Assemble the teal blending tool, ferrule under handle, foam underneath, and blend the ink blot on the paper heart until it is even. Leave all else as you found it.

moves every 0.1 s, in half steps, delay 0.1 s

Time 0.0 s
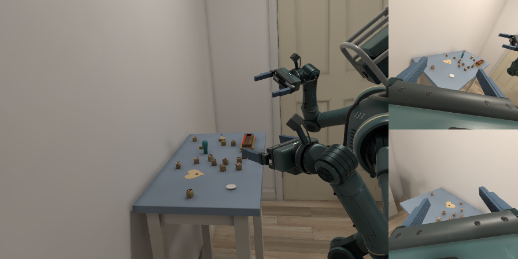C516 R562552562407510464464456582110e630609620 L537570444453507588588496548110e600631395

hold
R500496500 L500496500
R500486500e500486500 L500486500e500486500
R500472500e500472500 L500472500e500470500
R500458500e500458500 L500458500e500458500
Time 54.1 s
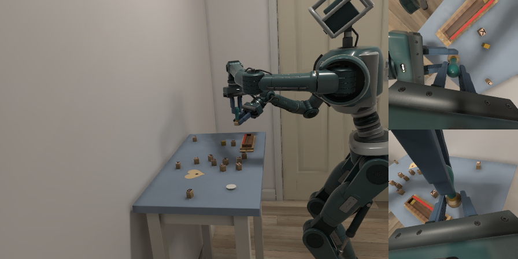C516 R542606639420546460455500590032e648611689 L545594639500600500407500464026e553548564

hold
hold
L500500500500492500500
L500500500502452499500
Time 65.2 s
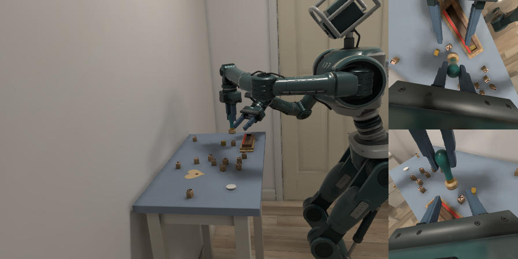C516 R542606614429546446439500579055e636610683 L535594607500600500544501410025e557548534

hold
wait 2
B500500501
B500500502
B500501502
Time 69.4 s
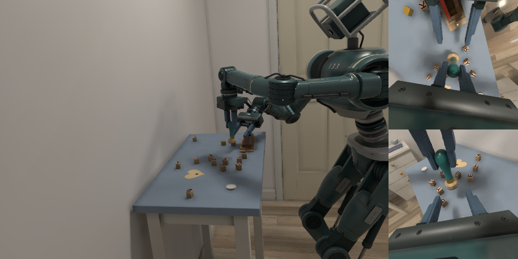C516 R536606582441546433425500566055e616610668 L531594574500600500560501420025e567548507

B500501503
B500501502
B500501502
hold
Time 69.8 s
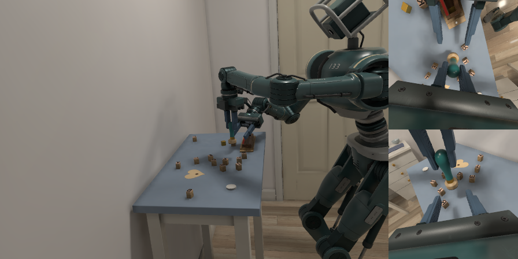C516 R536606581442546433425500566055e615610668 L531594573500600500561501421025e567548506

hold
B500500501
hold
B500501502
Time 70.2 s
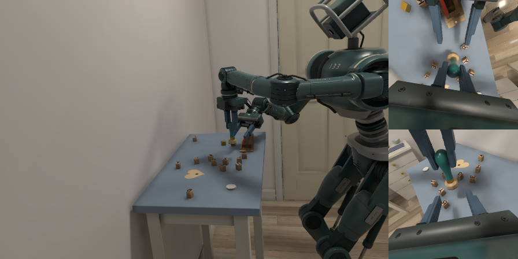C516 R536606580442546433424500566055e615610667 L531594572500600500561500421025e567548506

B500501503
B500501504
B500501504
B500502505
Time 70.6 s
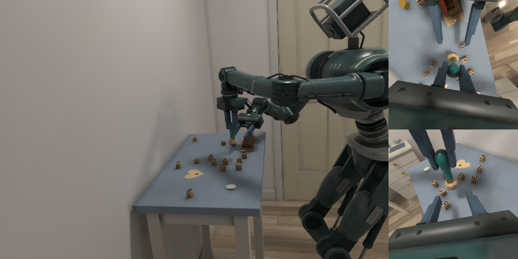C516 R536606579442546432424500565055e614610667 L531594571500600500562501421025e568548505

B500502506
B500502507
B500502507
B500503507
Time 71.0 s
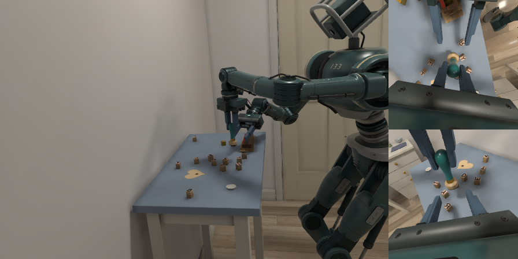C516 R536606576444546431423500564055e613610665 L531594567500600500563501423025e569548502

B500503508
B500503509
B500503509
B500503509
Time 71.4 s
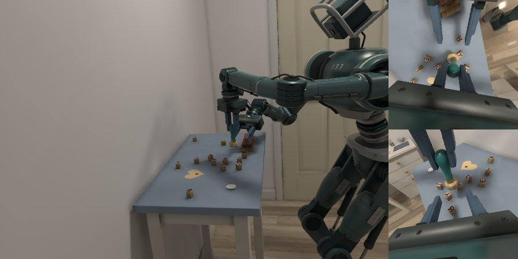C516 R536606572445546430421500562055e610610663 L531594563500600500565501424025e570548499

B499503509
B499503509
B500503508
B500503508
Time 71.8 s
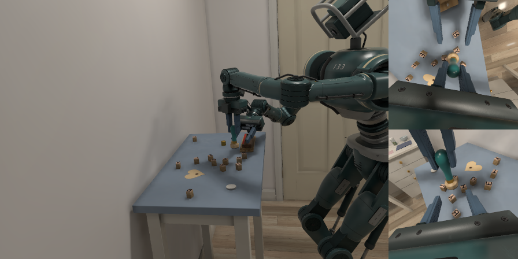C516 R536606567447546428419500559055e608610660 L532594558500600500567501426025e573548495

B500502508
B500502508
B500502508
B500503507
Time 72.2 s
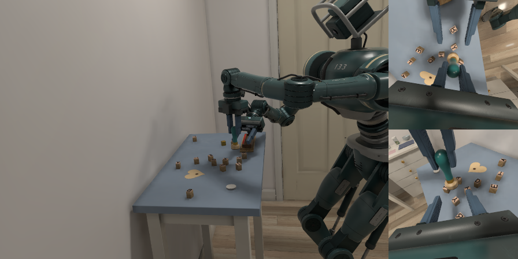C516 R536606563449546427418500557055e605610658 L532594554500600500569500428025e575548492

B500502506
B500502506
B500502505
B500502504
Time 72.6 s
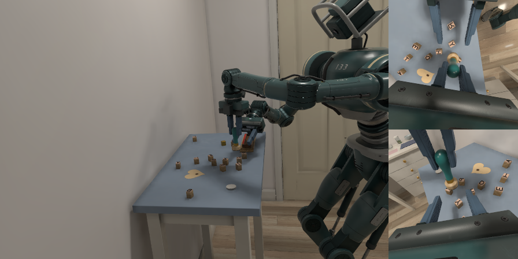C516 R536606560450546426417500556055e604610656 L532594551500600500570500429025e576548489

B500501503
B500500503
hold
hold
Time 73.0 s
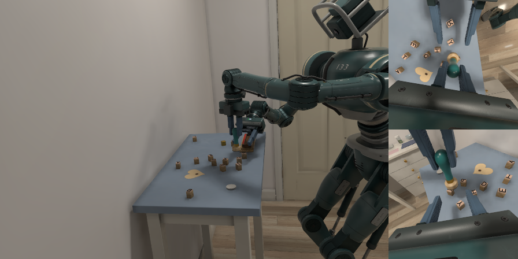C516 R536606559451546426417500555055e603610655 L532594550500600500571501429025e577548489

hold
L499500490500488500500
L498502480500474500500
L498504466500458500500
L497506457500444500500
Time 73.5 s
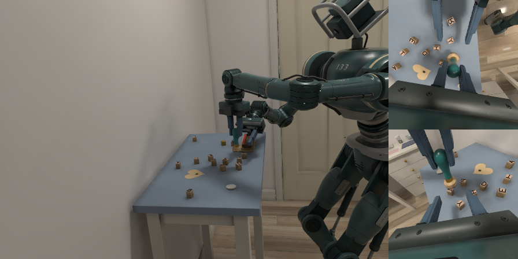C516 R536606559451546426417500555055e603610655 L532594547500600500579500439025e577549485

L496506449500436500500
L496506447500434500500
L496504447500432500500
L498504449500432500500
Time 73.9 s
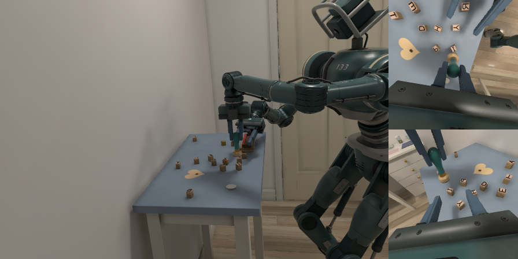C516 R536606559451546426417500555055e603610655 L531595537500600500598500480025e580550478

L496506447500432500500
L496506447500434500500
L496506447500434500500
L498506449500432500500
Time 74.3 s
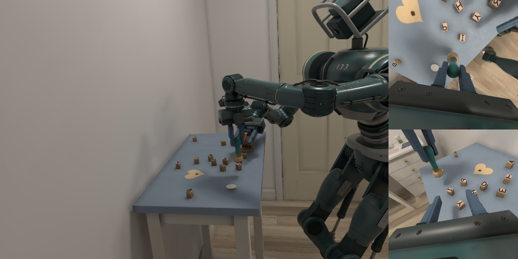C516 R536606559451546426417500555055e603610655 L530596526500600500596500529025e583551470

L496508449500432500500
L496508447500432500500
L496510447500432500500
L496510449500434500500
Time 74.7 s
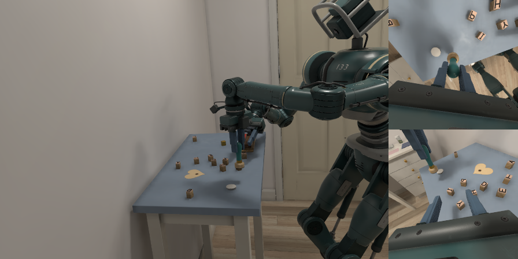C516 R536606559451546426417500555055e603610655 L529598516500600500574500567025e586551466

L498512451500436500500
L497512455500442502500
L498508468500456502500
L499504478500470500500
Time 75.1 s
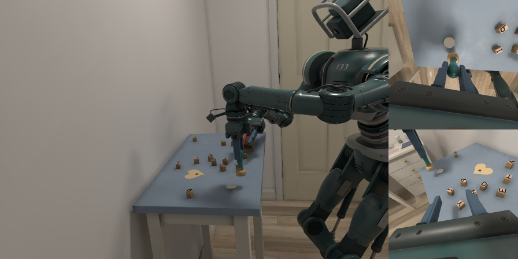C516 R536606559451546426417500555055e603610655 L529601505500600500533500595025e590553459

L499502490500484500500
hold
hold
L485508504
